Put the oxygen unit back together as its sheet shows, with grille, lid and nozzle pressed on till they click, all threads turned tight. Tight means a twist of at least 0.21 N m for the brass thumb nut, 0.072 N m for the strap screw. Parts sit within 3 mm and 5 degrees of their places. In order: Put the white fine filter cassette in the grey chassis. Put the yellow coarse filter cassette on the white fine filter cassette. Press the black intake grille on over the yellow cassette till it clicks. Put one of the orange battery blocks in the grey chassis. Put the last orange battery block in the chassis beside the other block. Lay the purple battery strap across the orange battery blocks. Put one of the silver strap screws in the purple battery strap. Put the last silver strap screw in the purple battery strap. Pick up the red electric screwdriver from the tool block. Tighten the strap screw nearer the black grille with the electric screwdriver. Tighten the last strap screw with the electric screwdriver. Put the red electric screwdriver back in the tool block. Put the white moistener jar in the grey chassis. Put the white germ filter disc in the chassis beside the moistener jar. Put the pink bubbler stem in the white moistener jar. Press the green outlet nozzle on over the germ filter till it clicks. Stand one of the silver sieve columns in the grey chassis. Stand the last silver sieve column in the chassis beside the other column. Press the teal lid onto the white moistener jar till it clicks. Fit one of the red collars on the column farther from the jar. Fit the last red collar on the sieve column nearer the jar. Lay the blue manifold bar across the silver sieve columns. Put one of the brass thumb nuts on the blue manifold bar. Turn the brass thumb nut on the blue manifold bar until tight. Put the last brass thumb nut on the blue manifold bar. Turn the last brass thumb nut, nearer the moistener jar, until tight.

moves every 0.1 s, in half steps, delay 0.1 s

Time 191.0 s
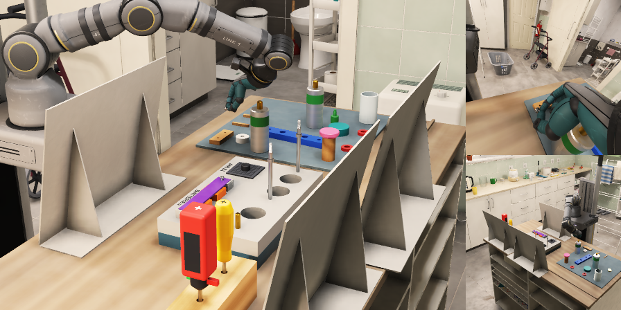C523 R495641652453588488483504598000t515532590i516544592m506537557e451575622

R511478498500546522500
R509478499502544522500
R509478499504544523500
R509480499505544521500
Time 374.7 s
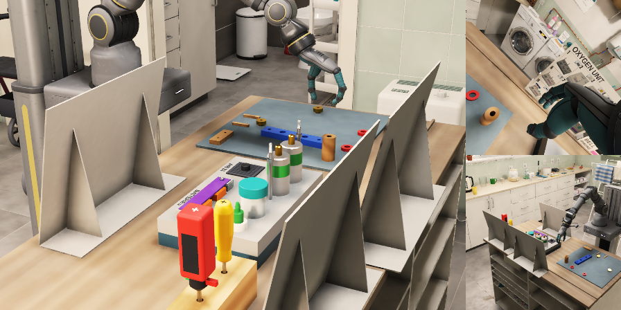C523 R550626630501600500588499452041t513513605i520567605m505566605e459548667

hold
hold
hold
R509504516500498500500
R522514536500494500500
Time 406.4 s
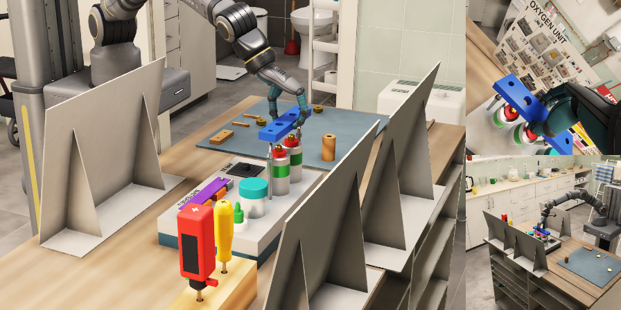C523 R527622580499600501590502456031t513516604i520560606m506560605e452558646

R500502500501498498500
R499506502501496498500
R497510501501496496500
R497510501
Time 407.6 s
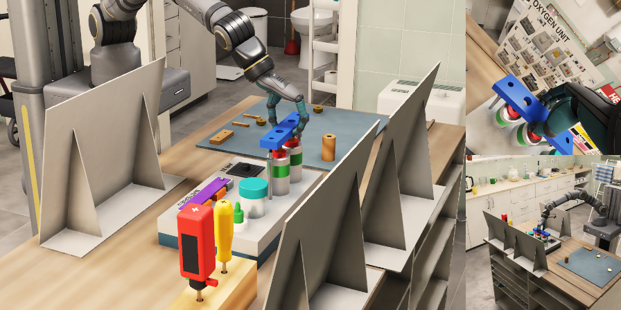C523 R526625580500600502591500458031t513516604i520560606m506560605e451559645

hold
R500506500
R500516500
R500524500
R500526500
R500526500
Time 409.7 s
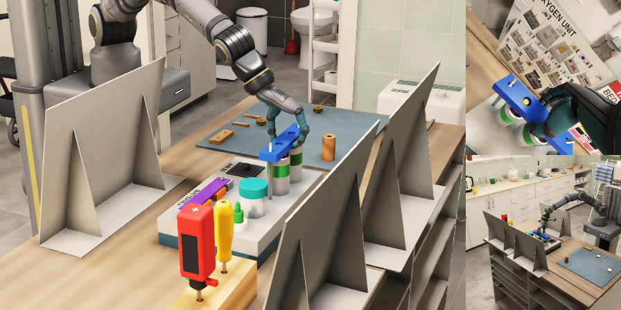C523 R527632580500600502591500458037t513513605i520563606m505563605e452561643

Rt500499500i500503500
Rt500501500
R500496500t500502500i499500500
R499474502
R496450511
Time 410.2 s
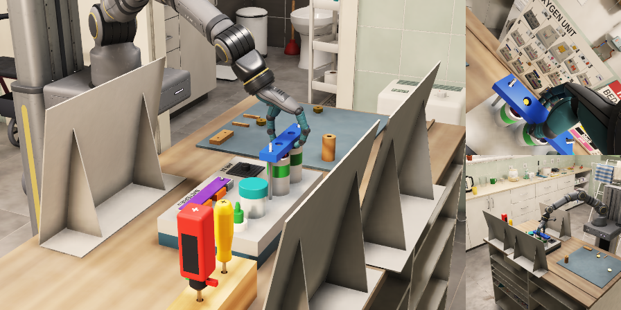C523 R527632580500600502591500458041t513512605i520566606m505565605e452561643

R487436544
R479436582500502500500
R475446615500504500500
R475458632
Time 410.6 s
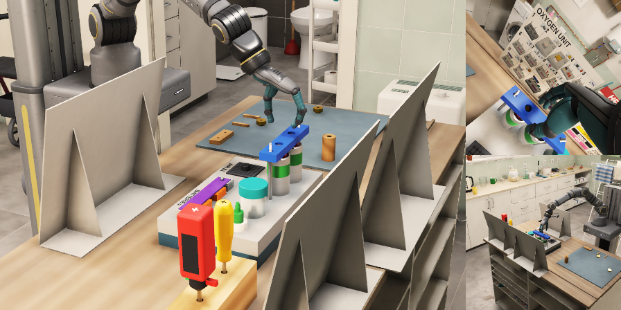C523 R525622588501600501590500457041t513512605i520565606m505565605e449554648

R480472642499504502500
R485482644501506503500
R493492647501506503500
R499500647502506501500
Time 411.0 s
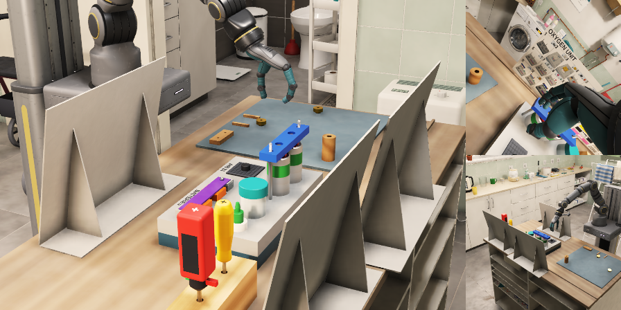C523 R522617611501600500589500455041t513513605i520565606m505565605e443540664

R503506647502506501500
R508510647502506501500
R515516645500506500500
R519520645500506500500
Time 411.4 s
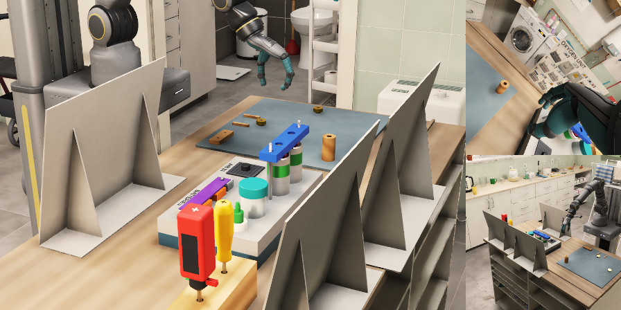C523 R522618635500600501588500452041t513513605i520565606m505565605e439534678

R525526642500508500500
R528528639502508501500
R532534639502508501500
R535538638500508500500
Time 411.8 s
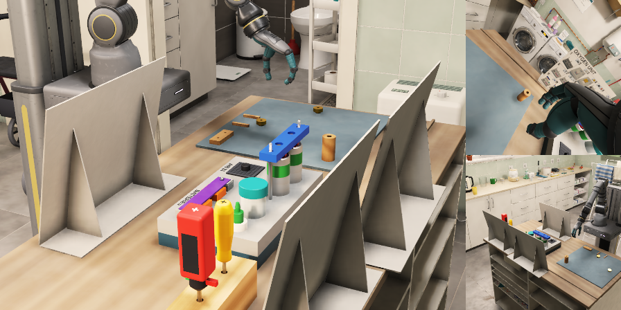C523 R526623658500600501586500448041t513513605i520565606m505565605e438533686

R540542635500508500500
R543544632501508498500
R547550629501508498500
R547552628501508498500
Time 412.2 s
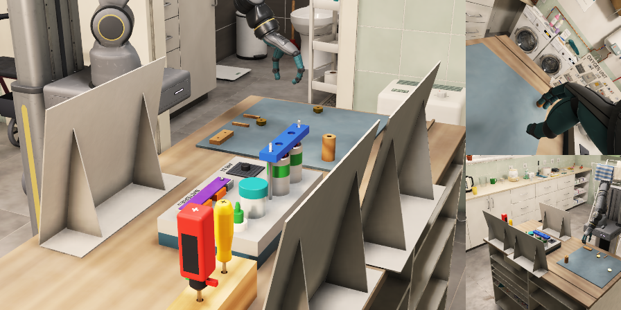C523 R532630680500600500583501445041t513513605i520565606m505565605e445535692

R551556624501508498500
R551558623500508500500
R555564620500510500500
R558566617500510500500
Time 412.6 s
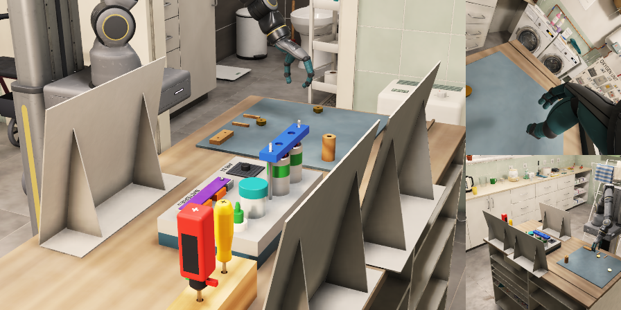C523 R541639701499600500581501441041t513513605i520565606m505565605e456541700

R559570613501508498500
R560574607501508498500
R554572594501506498500
R548568576501506498500
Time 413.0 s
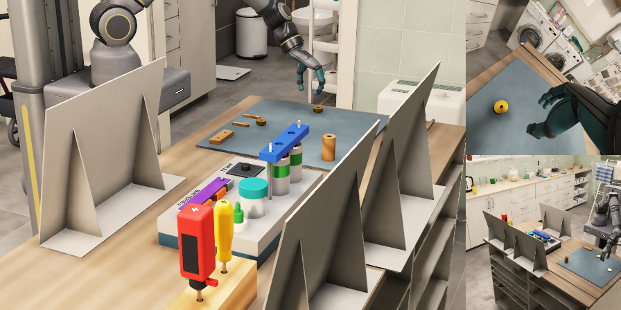C523 R550650719499600500577500437041t513513605i520565606m505565605e468554710

R534556552
R521544529
R510530512
R505520504
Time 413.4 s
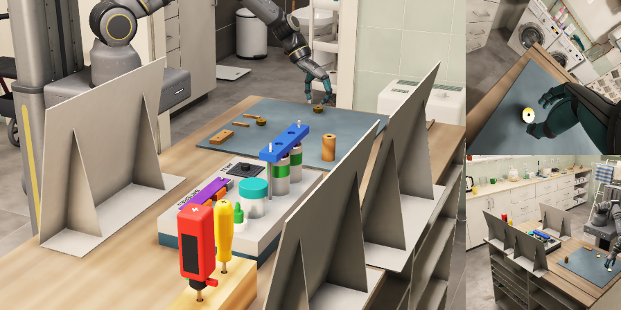C523 R556660728500600500576500435041t513513605i519565606m505565605e475567716

hold
hold
hold
hold
hold
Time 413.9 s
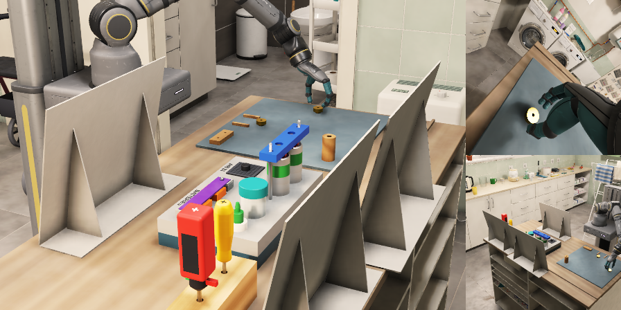C523 R556662728500600500576500435041t513513605i520565606m505565605e475570717

R501510498
R503520499
R503528499
R503526499
R501520498
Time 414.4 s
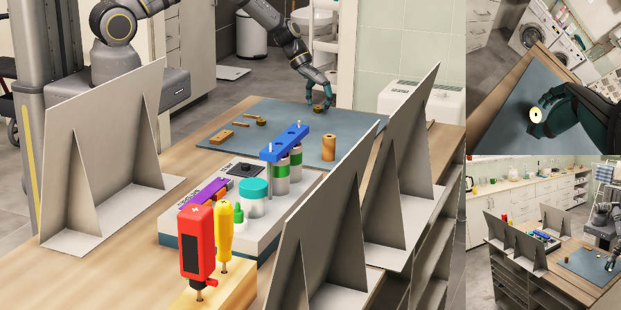C523 R557664728500600500576500435041t513513605i520565606m505565605e476571717

hold
hold
Rt500503500i500496500m500497500
Rt500505500i500494500m500495500
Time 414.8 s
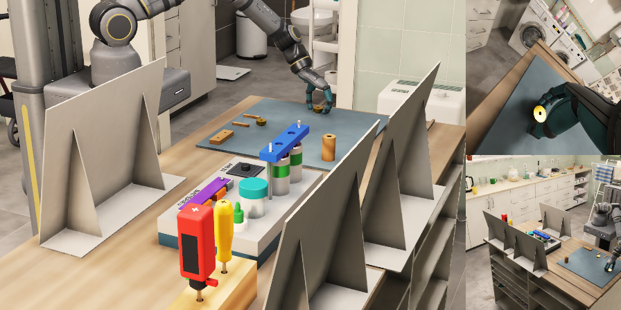C523 R557667728500600500576500435041t513513605i520565606m505565605e477573718

Rt500505500m500495500
Rt500505500i501494500m500495500
Rt499505500i501493500m500495500
Rt499505500i500493500m500495500
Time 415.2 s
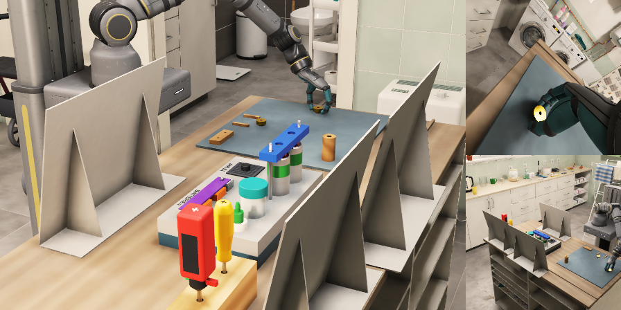C523 R557667728500600500576500435030t513517605i520559606m505560605e477573718

Rt500505500i500493500m500495500
Rt500501500i500498500m500495500
Rt501505499i499496499m500498499
Rt501512497i499493498m500496498
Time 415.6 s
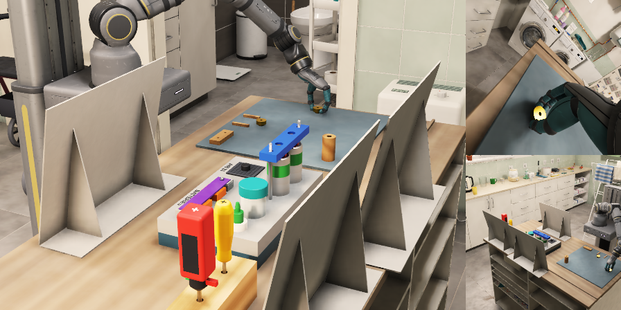C523 R557667728500600500576500435023t512519605i521554606m505555606e477573718

Rt502517495i498491497m500495497
hold
Rt502516496i498490497m500493498
hold
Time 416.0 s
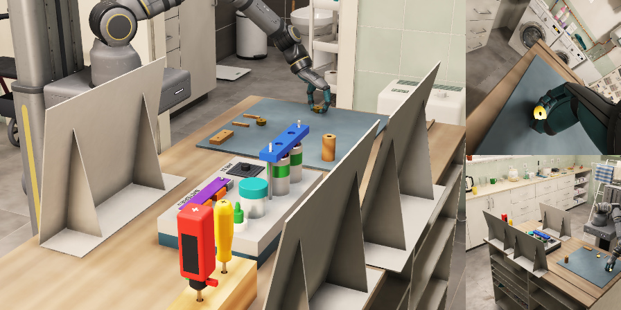C523 R557667728500600500576500435021t513521605i520554606m506555605e477573718

hold
R498474495
R494446489500502500500
R481418467500504500500
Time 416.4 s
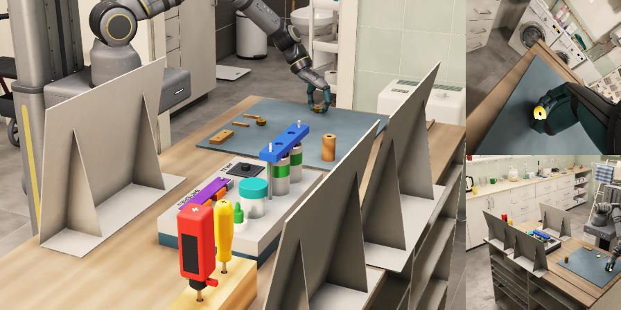C523 R557666728500600500576500435021t512521605i520553606m506555605e477573718

R468404443500506500500
R458400420t502517495m499493497
R453402405t502519495i498489497m499492497
R452408396
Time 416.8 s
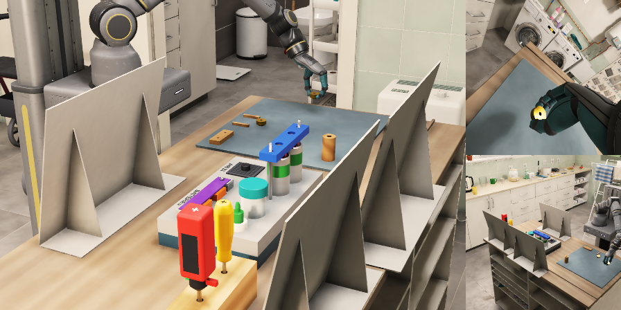C523 R553652721501600500574500433021t512521605i520553606m506555605e471560713

R452412391
R454418386499498502500i498489496
R456422380499496502500
R458426377499492502500
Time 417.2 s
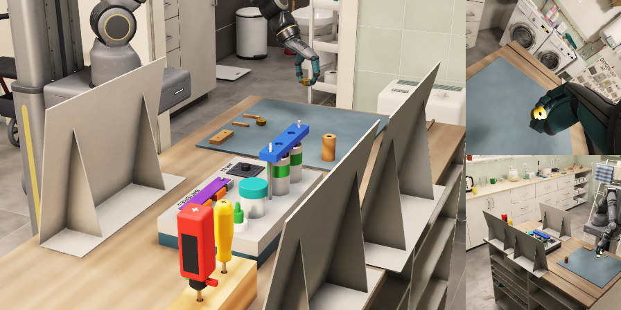C523 R545638704501600500574500433020t512521605i520553606m505554605e461546704

R460430375502490501500
R463436372502486501500
R467440369500484500500
R470446366500482500500
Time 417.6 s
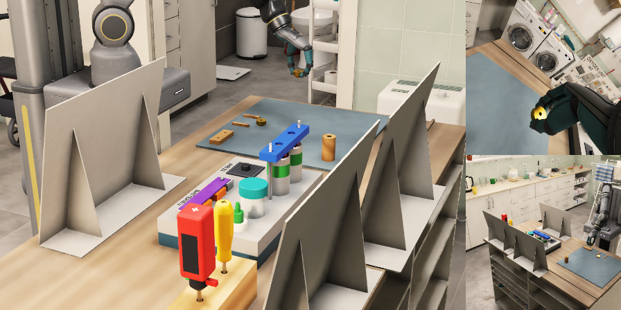C523 R539626684500600501578500437020t512521605i520553606m505554605e450537695

R473450365500480500500
R476454362500478500500
R479458359498474499500
R482464356498472499500
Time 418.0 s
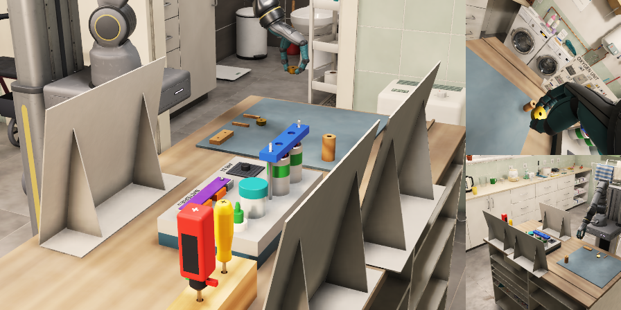C523 R534618663500600502584501446020t512521605i520553606m505554605e443534687

R487468356498468499500
R490476353500466500500
R495482352500462500500
R497490351501460498500
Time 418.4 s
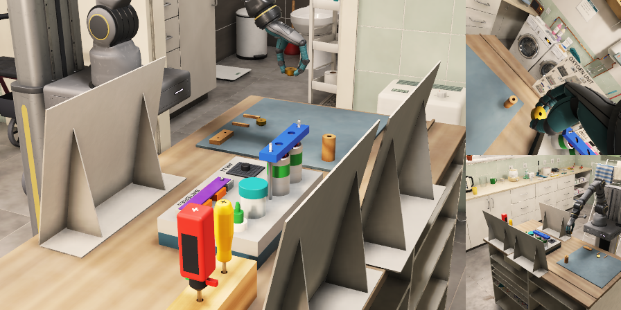C523 R532613640499600501592501461020t512521605i520553606m505554605e442535678

R501498353499458497500
R507506355499454497500
R510516358499454497500
R512528374501456498500
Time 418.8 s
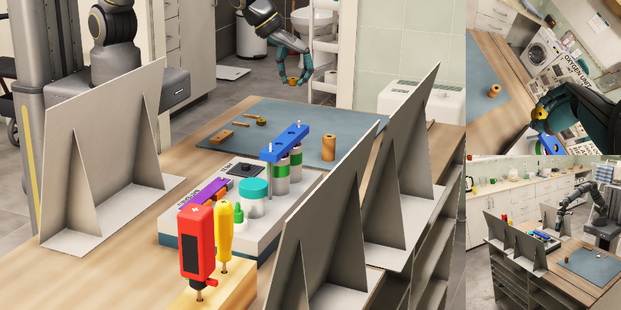C523 R532612616499600501599501483020t512521605i520553606m505554605e446542662

R510536395501462498500
R508538430499474497500
R504536461
R502528484
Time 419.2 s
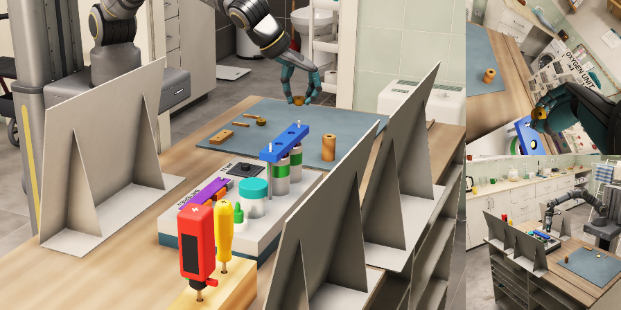C523 R534617598499600502600500505020t512521605i520553606m505554605e452559646

R500520496
hold
R500504500
hold
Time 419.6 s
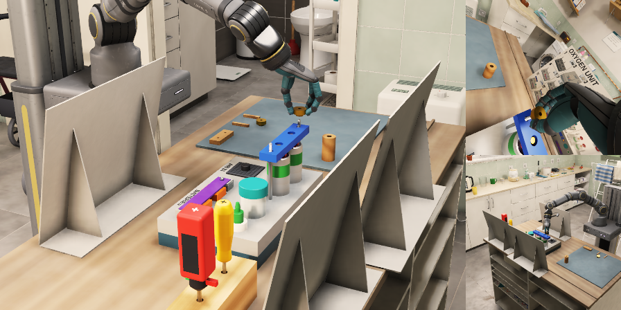C523 R534621596500600501600500507020t512521605i520553606m505554605e453561644

hold
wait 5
R499506502
R500510504
R500514504
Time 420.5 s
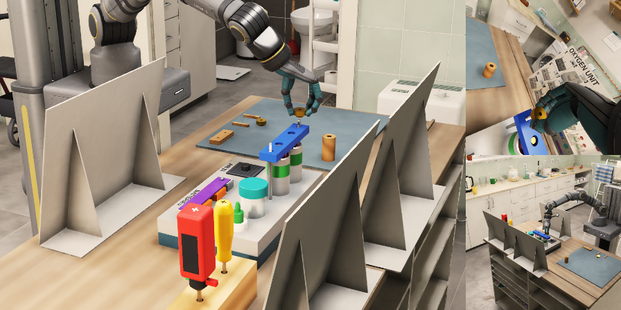C523 R534622596500600501600500507020t512521605i520553606m505554605e453561644

R499512504
R499512502
R500510500
hold
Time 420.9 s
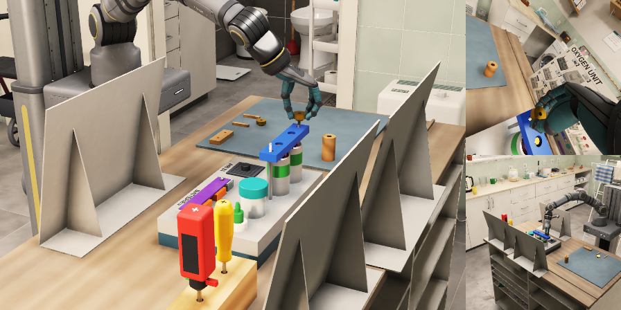C523 R534624597500600501600500507020t512521605i520553606m505554605e452561644

R500504500
hold
hold
hold
R500508500
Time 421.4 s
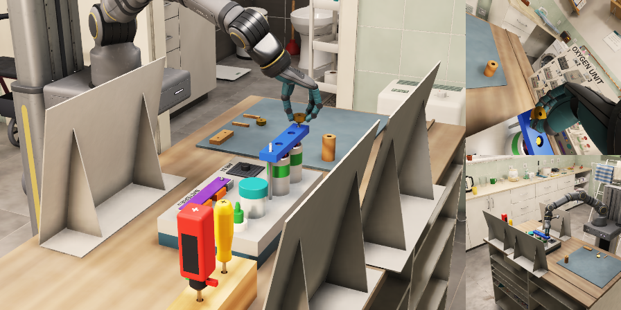C523 R534625597500600501600500507020t512521605i520553606m505554605e453562644

R500514500
R500514500
hold
R500502500
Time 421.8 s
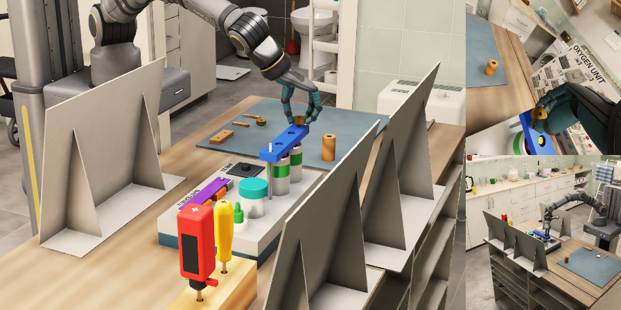C523 R534627597500600501600500507020t512521605i520553606m505554605e453562643

hold
hold
R501500498499538502500
R501498498499578502500
R499498497499608502500
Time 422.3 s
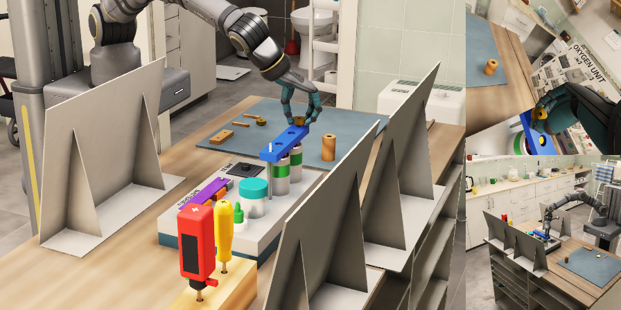C523 R534627597500600501600500503020t512521605i520553606m505554605e453561644

R497500497497620501500
R497500497498624499500
R498498495498620499500t503514497i499492498m500494498
R498496495497594497500t501505499i499497499m500498499
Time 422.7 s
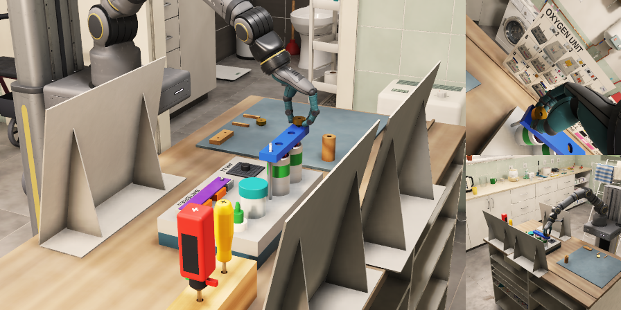C523 R534627597499600501583502444020t511521605i520553606m505555605e458552658

R499496497496562499500t500499500i499500500m500501500
R499496497496534499500t500498500i499501500
Rt500498500i500501500m500502500
Rt500498500i500502500m500502500
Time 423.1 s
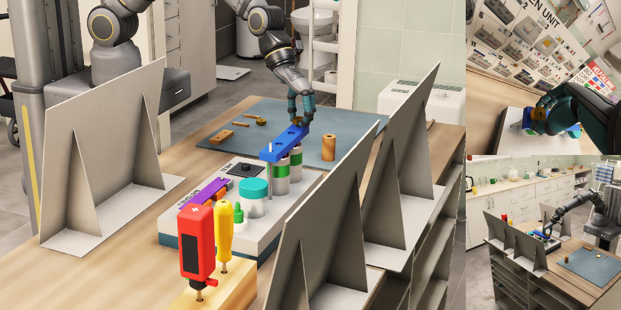C523 R534627596500600501553500415024t511519605i520555606m505556605e467553670

Rt500495500i500507500m500505500
Rt501491500i500513499m500510500
Rt501494500i500510499
Rt501497500
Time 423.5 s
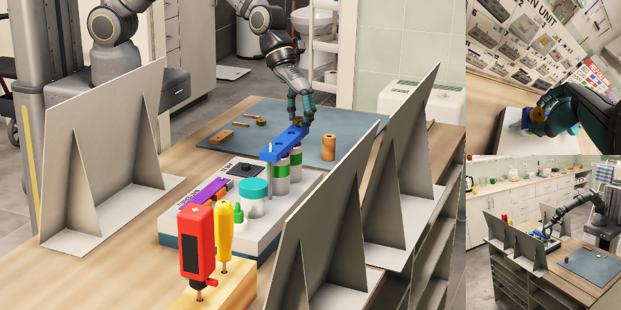C523 R534627596500600500550500414035t511514605i520561606m505561605e467553671

hold
R503500493t501501500
R510502480
R516504474
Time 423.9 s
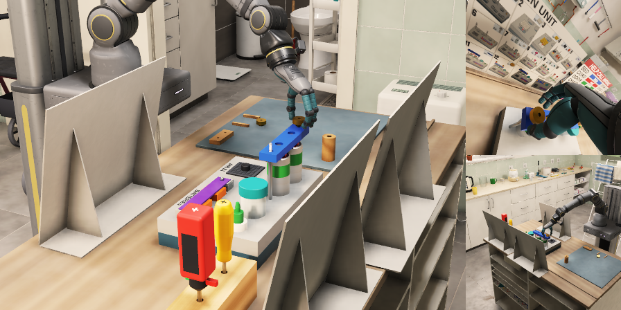C523 R534627596500600500550500414043t512512605i520567605m505567605e467554671

R520502482
R521500489500500500500
R523500490t501506499
R522502487t502509499
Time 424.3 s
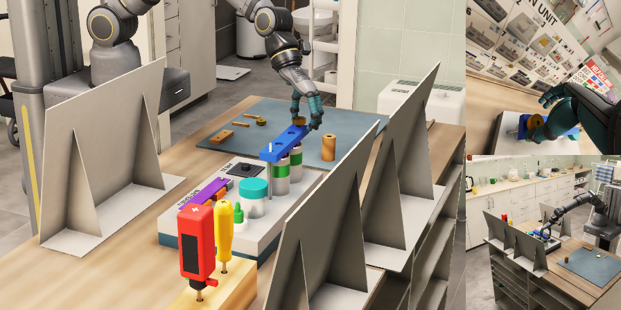C523 R537627593500600501550501414050t511504605i520567605m505567605e469557668

R518500481t503512499
R509500476t502515500
R503500471t499517499
R492500471t496517499
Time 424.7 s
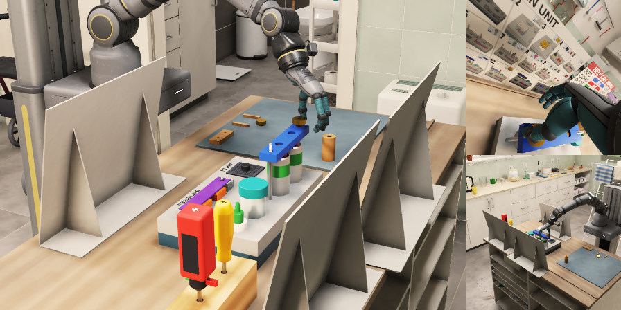C523 R540627592500600501550500413048t518506604i520567605m505567605e471560666

R483500476t493512499
R477498482
R473500492t491501500
R474500501t492496500
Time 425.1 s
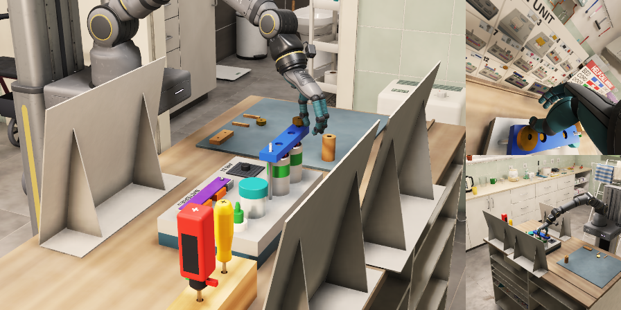C523 R538627588500600500550500413031t515524603i520567605m505567605e470561664

R477500508t494493501
R483502515t496490501
R490500522t498487502
R497502525t501486502
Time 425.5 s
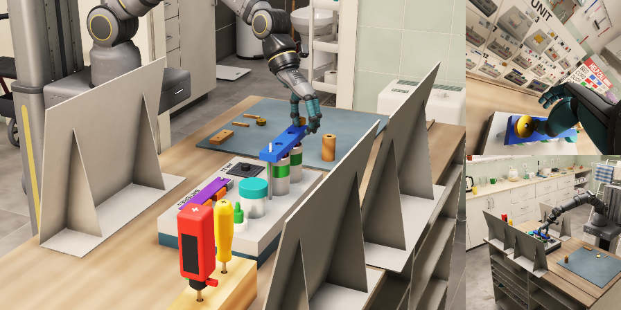C523 R535627589500600500550500413032t508523603i520567605m505567605e469558665

R506500524t503486501
R514500520t506489501
R520500514t507493500
R522500509t509497501
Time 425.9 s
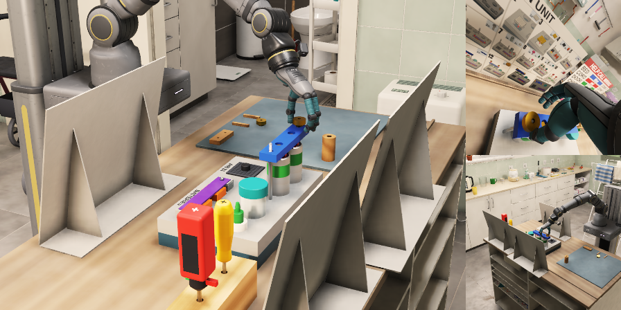C523 R535627592500600500550500414048t506507604i520567605m505567605e468556667

R525500501t509501501
R523498492t509506501
R517500485t507510500
R510500478t504512500
